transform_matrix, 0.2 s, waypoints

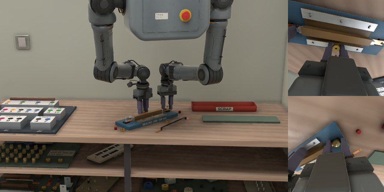R 429 -140 45, 1 0 -100, 10 -100 0, 32. L 400 -1 44, -1 0 -100, -45 89 0, 27. Base. Camera -1661 488 713, 94 -23 -27, -24 -97 -1
right matrix: 0.995 0.095 0.007 0.429 0.095 -0.995 -0.003 -0.140 0.007 0.004 -1.000 0.045; gripper: 0.032
left matrix: -0.895 -0.447 -0.005 0.400 -0.447 0.895 -0.001 -0.001 0.005 0.002 -1.000 0.044; gripper: 0.027
base: 0.000 0.000 0.000

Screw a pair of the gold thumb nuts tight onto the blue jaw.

right matrix: 0.846 0.533 0.004 0.430 0.533 -0.846 0.001 -0.141 0.004 0.001 -1.000 0.045
left matrix: -0.594 -0.805 -0.003 0.400 -0.805 0.594 -0.003 0.000 0.004 0.000 -1.000 0.044
